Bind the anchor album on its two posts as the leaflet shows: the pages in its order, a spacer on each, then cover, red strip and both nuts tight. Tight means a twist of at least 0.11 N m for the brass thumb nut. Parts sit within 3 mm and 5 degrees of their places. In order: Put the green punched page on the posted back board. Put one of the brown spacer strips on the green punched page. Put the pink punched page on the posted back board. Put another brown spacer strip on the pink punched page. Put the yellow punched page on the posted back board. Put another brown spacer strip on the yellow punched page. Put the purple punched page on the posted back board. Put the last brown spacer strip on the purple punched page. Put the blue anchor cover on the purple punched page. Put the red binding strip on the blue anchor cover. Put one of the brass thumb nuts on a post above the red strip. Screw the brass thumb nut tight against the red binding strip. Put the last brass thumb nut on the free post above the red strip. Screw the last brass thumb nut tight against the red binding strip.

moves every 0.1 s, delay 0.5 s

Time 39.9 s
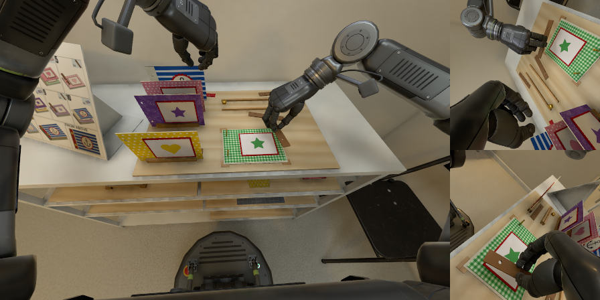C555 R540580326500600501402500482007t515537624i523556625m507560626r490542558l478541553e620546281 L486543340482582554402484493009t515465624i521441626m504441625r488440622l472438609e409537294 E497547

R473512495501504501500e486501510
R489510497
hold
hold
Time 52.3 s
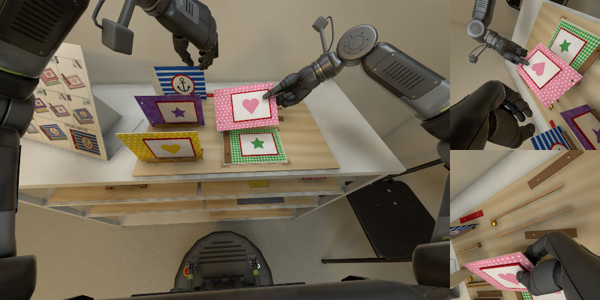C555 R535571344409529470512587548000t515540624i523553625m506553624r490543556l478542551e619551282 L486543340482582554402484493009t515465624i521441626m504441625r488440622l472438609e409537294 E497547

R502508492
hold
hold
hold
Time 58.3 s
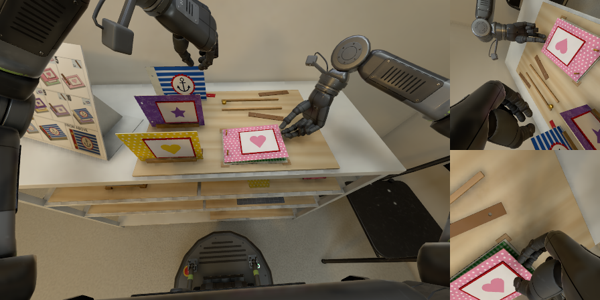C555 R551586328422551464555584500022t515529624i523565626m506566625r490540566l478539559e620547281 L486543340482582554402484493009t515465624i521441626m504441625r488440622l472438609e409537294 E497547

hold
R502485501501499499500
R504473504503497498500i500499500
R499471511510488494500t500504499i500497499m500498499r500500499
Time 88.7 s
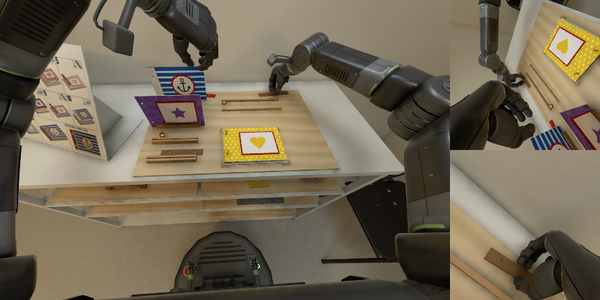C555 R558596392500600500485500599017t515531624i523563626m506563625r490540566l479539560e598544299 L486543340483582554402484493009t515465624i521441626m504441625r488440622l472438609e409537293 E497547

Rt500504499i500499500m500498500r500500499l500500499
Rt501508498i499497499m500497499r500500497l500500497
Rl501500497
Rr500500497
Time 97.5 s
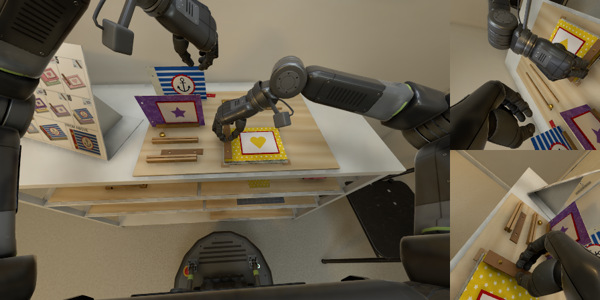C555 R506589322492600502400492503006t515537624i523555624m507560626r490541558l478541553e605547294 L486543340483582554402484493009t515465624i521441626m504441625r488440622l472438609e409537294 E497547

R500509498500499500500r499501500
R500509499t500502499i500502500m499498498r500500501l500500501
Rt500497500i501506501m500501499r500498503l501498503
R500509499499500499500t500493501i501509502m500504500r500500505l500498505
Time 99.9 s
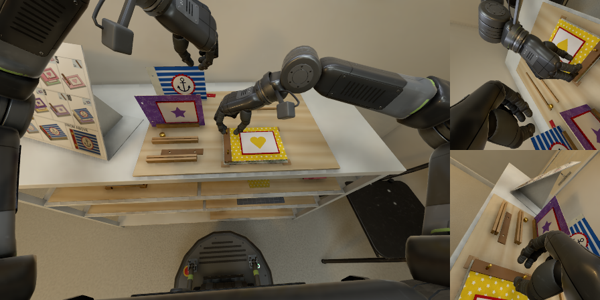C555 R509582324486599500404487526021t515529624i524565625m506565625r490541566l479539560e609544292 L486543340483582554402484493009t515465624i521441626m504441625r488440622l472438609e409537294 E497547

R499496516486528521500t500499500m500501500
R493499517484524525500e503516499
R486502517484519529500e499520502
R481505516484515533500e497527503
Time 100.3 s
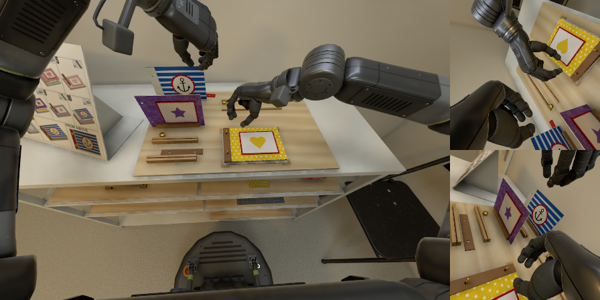C555 R515577330473596500432481571024t515527624i524566625m506566625r490541566l479539560e616541285 L486543340483582554402484493009t515465624i521441626m504441625r488440622l472438609e409537294 E497547

R478507514485512534500
R478508514485511534500
R476507511488509529500
R473505506492506519500
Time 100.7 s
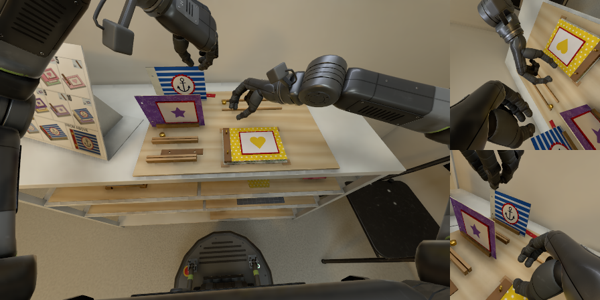C555 R512576337444583496470483594026t515526624i524567625m506567625r490541566l479539560e618545283 L486543340483582554402484493009t515465624i521441626m504441625r488440622l472438609e409537294 E497547

R477502502496503510500
R487500500
R496499499500501501500
R500499499
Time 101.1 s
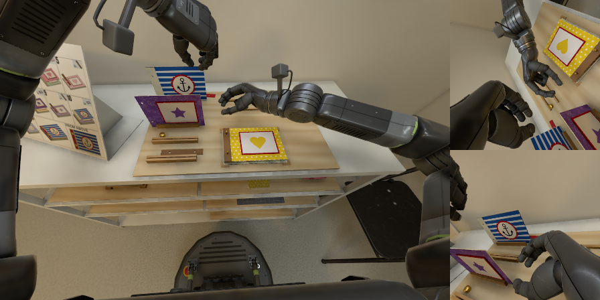C555 R502578343412547494491496600026t515526624i524567625m506567625r490541566l479539560e616559285 L486543340483582554402484493009t515465624i521441626m504441625r488440622l472438609e409537294 E497547

hold
R498499499
R489499498
R479499496
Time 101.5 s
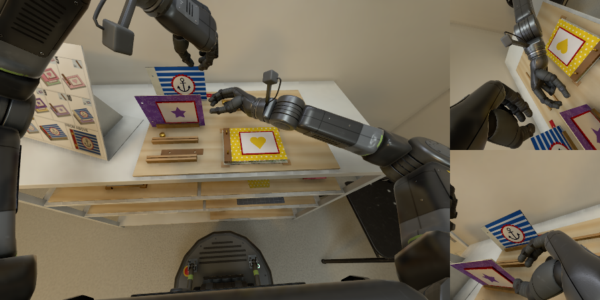C555 R494579344406535496496500600026t515526624i524567625m506567625r490541566l479539560e610571287 L486543340483582554402484493009t515465624i521441626m504441625r488440622l472438609e409537294 E497547

R473498495
R473497496
R474497498e479506512
R477498498e480504511
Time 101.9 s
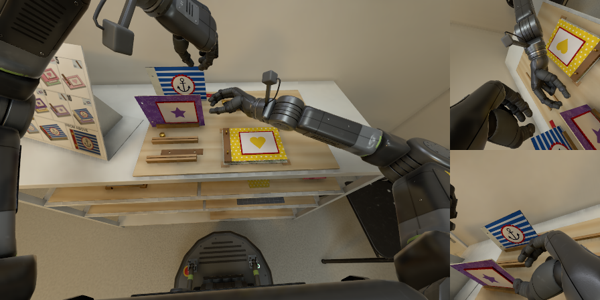C555 R494579344406535496496500600026t515526624i524567625m506567625r490541566l479539560e610571287 L486543340483582554402484493009t515465624i521441626m504441625r488440622l472438609e409537294 E497547

R485499498
hold
hold
R501498499
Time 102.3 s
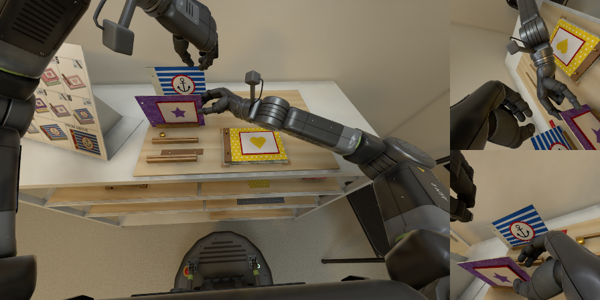C555 R483578343406535496496500600026t515526624i524567625m506567625r490541566l479539560e602576292 L486543340483582554402484493009t515465624i521441626m504441625r488440622l472438609e409537294 E497547

Rt500505500i500496500m500495500
hold
Rt500505500i500496500m500495500
Rt500504500i500496500m500495500
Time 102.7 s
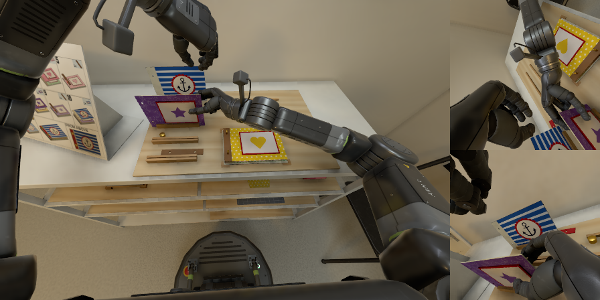C555 R478578343406535496496500600026t515526624i524567625m506567625r490541566l479539560e597577294 L486543340483582554402484493009t515465624i521441626m504441625r488440622l472438609e409537294 E497547

Rt500504500i500496500m500495500
Rt500504500i500496500m500495500
Rt500504500i500496500m500495500
Rt500505500i500496500m500495500
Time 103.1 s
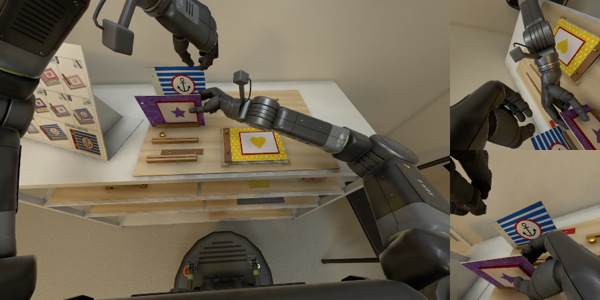C555 R478578343406535496496500600018t515530624i524564625m506563625r490541566l479539560e597577294 L486543340483582554402484493009t515465624i521441626m504441625r488440622l472438609e409537294 E497547

Rt500505500i500496500m500495500
Rt500505500i500495500m500495500
Rt500500499i500495500m500499499
Rt500499499i500495500m500500499
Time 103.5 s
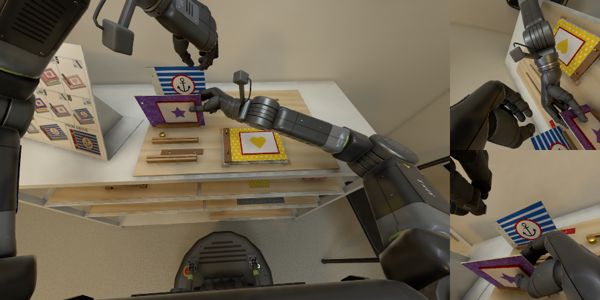C555 R478578343406535496496500600009t515535624i524559625m506557625r490541566l479539560e597577294 L486543340483582554402484493009t515465624i521441626m504441625r488440622l472438609e409537294 E497547

Rt501517494i498495497m499491495r500500499l500500499
Rt504532486i497490494m498485492r500500497l500500497
Rt506542478i496485491m498480489
R500497499t506539479i496483492r500500497
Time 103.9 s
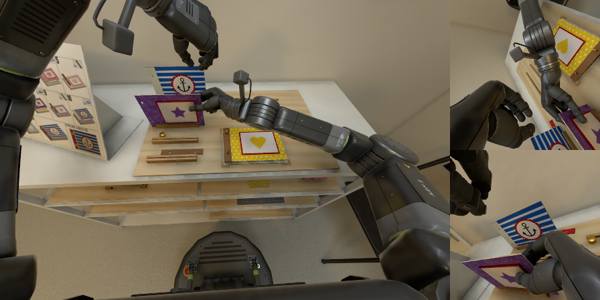C555 R478578343406535496496500600002t515537625i524555625m507554627r490541566l479539560e597577294 L486543340483582554402484493009t515465624i521441626m504441625r488440622l472438609e409537294 E497547

R500486499t505538479r500500497l501501497
R502475499i493485493m497480488
R517472499495500500500i496483491r500500497
R536478500490500500500r500500497l500500498e530466491
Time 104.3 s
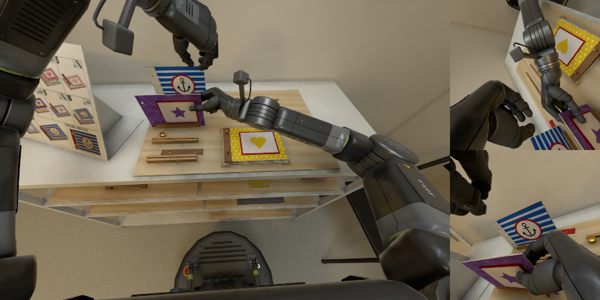C555 R478578343406535496496500600000t515539624i524553625m508553625r490540564l479539558e597577294 L486543340483582554402484493009t515465624i521441626m504441625r488440622l472438609e409537294 E497547

R553486503486500499500
R560494504484500499500i496483492r500501497l500500498
R563498505482500499500
R562499506482500499500
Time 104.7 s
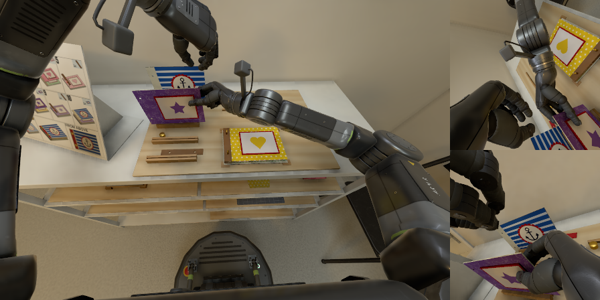C555 R479572343406535496496500600000t515540624i526553625m507553626r490540561l479540555e597574295 L486543340483582554402484493009t515465624i521441626m504441625r488440622l472438609e409537294 E497547

R561500505481500499500i502480490m498483489r499501499l500501499
R559500502479500498500
R547502495477501497500
R534504489475502495500t502538479i500481491r500501499l500501499
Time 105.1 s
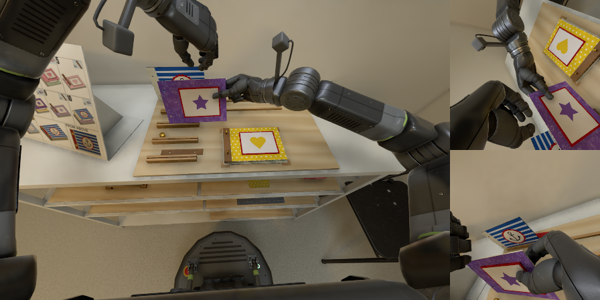C555 R500568344407534490497521598000t515540624i519554625m507552625r490541558l479540553e611561289 L486543340483582554402484493009t515465624i521441626m504441625r488440622l472438609e409537294 E497547

R520506486473503494500
R513507485472503493500e498489504
R510508484472503492500
R511508483473504492500
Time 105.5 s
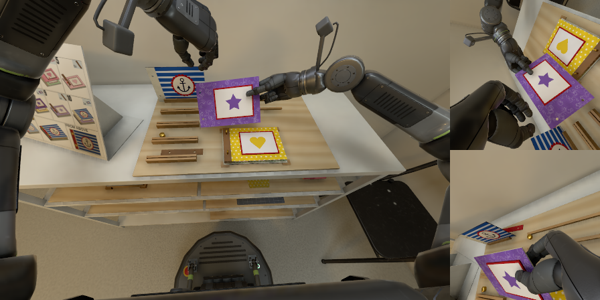C555 R525567345407532481498547588000t517540624i520554625m506551625r490542557l478541552e622557278 L486543340483582554402484493009t515465624i521441626m504441625r488440622l472438609e408537294 E497547

R510508482473504493500t501537479r500501500
R509508482473504493500
R509509482473503493500
R510509483474503493500t500537479
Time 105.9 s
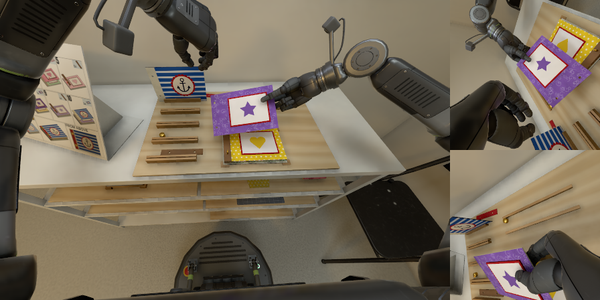C555 R533570339408530474507576564000t517540624i520554625m506551625r490543556l478542551e624554276 L486543340482582554402484493009t515465624i521441626m504441625r488440622l472438609e408537294 E497547

R509512487478503494500
R506514490484502495500
R502510494491501497500
R500503497497500499500t499537479
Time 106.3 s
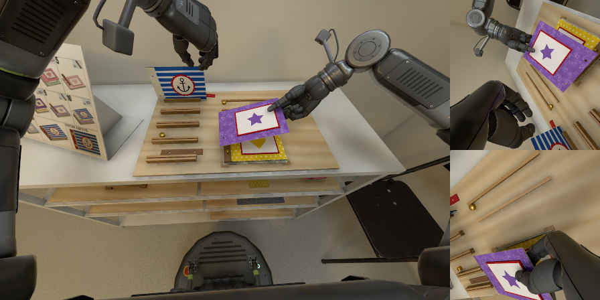C555 R538573332409528468518594530000t517540624i520554625m506551625r490543556l478542551e623551277 L486543340482582554402484493009t515465624i521441626m504441625r488440622l472438609e408537294 E497547

hold
hold
hold
R499499499504499501500
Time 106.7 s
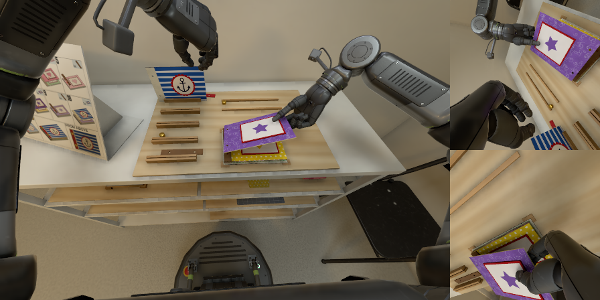C555 R541578327410525464526597502000t516540624i520554625m506551625r490543556l478542551e622552279 L486543340482582554402484493009t515465624i521441626m504441625r488440622l472438609e408537294 E497547

R499499499508498502500
R500500499510497503500t499536480m498481488e505498494
R500499499510497503500
R500499499509498503500
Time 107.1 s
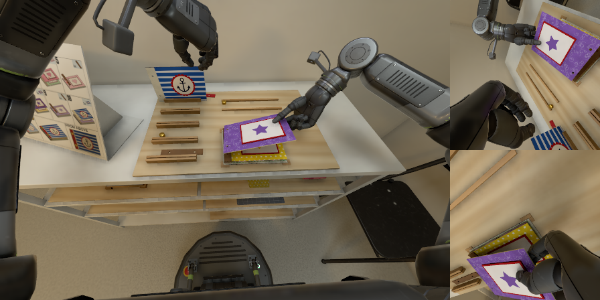C555 R541578327410524464526597501000t515540624i520554625m506552625r490543556l478542551e622552279 L486543340482582554402484493009t515465624i521441626m504441625r488440622l472438609e409537294 E497547

R499499499509498502500
R499501499506499502500
R499502499
R499503499t498536480
